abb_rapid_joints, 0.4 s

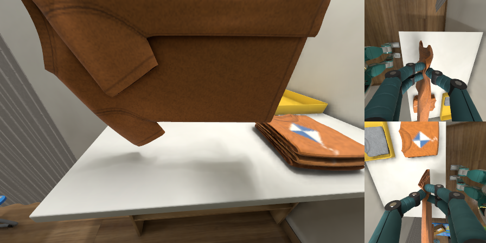R joints 110 70 -70 108 107 -96 -117, 432 -188 1147, 14 0 -99, -99 -1 -14, 0, tips 0 -6 143, 12 7 145, -12 7 145. L joints 121 72 -85 108 -68 88 62, 431 185 1149, 14 -1 -99, 99 1 14, 0, tips 0 8 143, 12 -8 145, -12 -10 146. Torso joints 480. Base. Head 0 30. Camera 199 0 1060, 87 0 -50, 0 -100 0
T_ROB_R: MoveAbsJ [109.5,70.3,-69.6,108.0,107.4,-96.3,-116.8], vmax, fine, tool0;
T_ROB_R: g_MoveTo 0.0;
T_ROB_R: Set_thumb [0.0,-5.8,142.6];
T_ROB_R: Set_index [11.5,6.7,144.7];
T_ROB_R: Set_middle [-11.5,7.2,144.6];
T_ROB_L: MoveAbsJ [121.4,71.8,-85.3,108.3,-67.9,88.3,62.1], vmax, fine, tool0;
T_ROB_L: g_MoveTo 0.3;
T_ROB_L: Set_thumb [0.0,8.3,143.4];
T_ROB_L: Set_index [11.5,-8.4,145.1];
T_ROB_L: Set_middle [-11.5,-9.7,145.7];
Set_torso [480.1];
Set_base [0.0,0.0,0.0];
Set_head [0.0,30.0];

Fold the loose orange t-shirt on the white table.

T_ROB_R: MoveAbsJ [108.5,66.7,-72.2,100.6,103.9,-94.5,-121.7], vmax, fine, tool0;
T_ROB_R: Set_thumb [0.0,11.5,132.7];
T_ROB_R: Set_index [11.5,-8.1,137.5];
T_ROB_R: Set_middle [-11.5,-7.1,137.8];
T_ROB_L: MoveAbsJ [119.8,68.1,-87.9,101.0,-70.3,86.1,57.4], vmax, fine, tool0;
T_ROB_L: g_MoveTo 0.0;
T_ROB_L: Set_thumb [0.0,-11.8,132.3];
T_ROB_L: Set_index [11.5,7.3,138.0];
T_ROB_L: Set_middle [-11.5,6.8,138.2];
